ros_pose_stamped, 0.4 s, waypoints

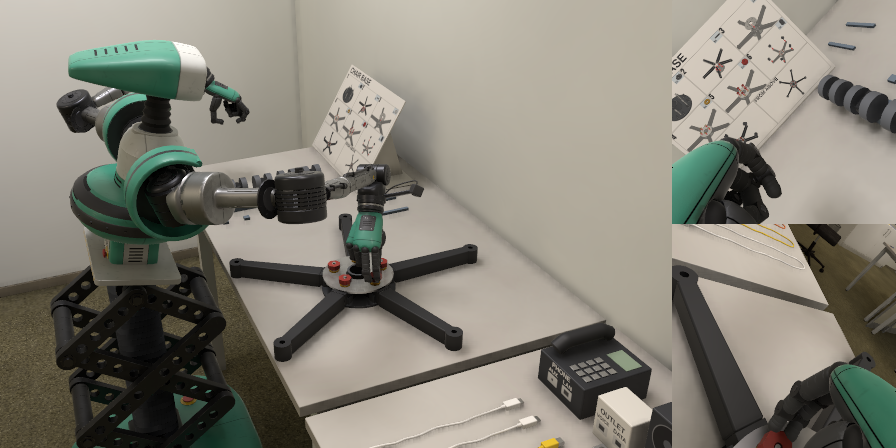R 478 -318 67, 5 -3 -100, -59 -80 0, 21, tips 14 26 124, 23 62 125, 6 63 125, -10 43 55, -22 42 51. L 356 462 182, 1 1 -100, -97 26 -1, 21, tips 17 -22 107, 17 -72 108, 7 -44 75, -9 -40 66, -22 -39 60. Base. Camera -115 -1652 954, 31 83 -46, 93 -37 -3
right_pose: {position: {x: 0.4779, y: -0.3178, z: 0.0667}, orientation: {x: 0.950, y: -0.312, z: 0.027, w: 0.010}}
right_gripper: {position: 0.0211}
right_thumb: {thumb_x: 0.0137, thumb_y: 0.0264, thumb_z: 0.1238}
right_index: {index_x: 0.0233, index_y: 0.0619, index_z: 0.1247}
right_middle: {middle_x: 0.0058, middle_y: 0.0631, middle_z: 0.1250}
right_ring: {ring_x: -0.0098, ring_y: 0.0430, ring_z: 0.0555}
right_little: {little_x: -0.0218, little_y: 0.0421, little_z: 0.0505}
left_pose: {position: {x: 0.3563, y: 0.4622, z: 0.1818}, orientation: {x: -0.610, y: 0.793, z: 0.000, w: 0.008}}
left_gripper: {position: 0.0210}
left_thumb: {thumb_x: 0.0170, thumb_y: -0.0218, thumb_z: 0.1068}
left_index: {index_x: 0.0169, index_y: -0.0716, index_z: 0.1079}
left_middle: {middle_x: 0.0066, middle_y: -0.0440, middle_z: 0.0748}
left_ring: {ring_x: -0.0095, ring_y: -0.0403, ring_z: 0.0657}
left_little: {little_x: -0.0216, little_y: -0.0391, little_z: 0.0598}
base: {forward: 0.0000, left: 0.0000, turn_left: 0.000}

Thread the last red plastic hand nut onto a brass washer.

right_pose: {position: {x: 0.4776, y: -0.3175, z: 0.0663}, orientation: {x: 0.949, y: -0.316, z: 0.021, w: 0.010}}
right_gripper: {position: 0.0258}
right_thumb: {thumb_x: 0.0140, thumb_y: 0.0236, thumb_z: 0.1241}
right_index: {index_x: 0.0236, index_y: 0.0645, index_z: 0.1251}
right_middle: {middle_x: 0.0058, middle_y: 0.0659, middle_z: 0.1253}
right_ring: {ring_x: -0.0099, ring_y: 0.0432, ring_z: 0.0552}
right_little: {little_x: -0.0213, little_y: 0.0417, little_z: 0.0509}
left_pose: {position: {x: 0.3561, y: 0.4623, z: 0.1821}, orientation: {x: -0.610, y: 0.793, z: -0.001, w: 0.008}}
left_thumb: {thumb_x: 0.0165, thumb_y: -0.0224, thumb_z: 0.1072}
left_index: {index_x: 0.0167, index_y: -0.0710, index_z: 0.1077}
left_middle: {middle_x: 0.0060, middle_y: -0.0437, middle_z: 0.0745}
left_ring: {ring_x: -0.0095, ring_y: -0.0396, ring_z: 0.0654}
left_little: {little_x: -0.0213, little_y: -0.0392, little_z: 0.0592}
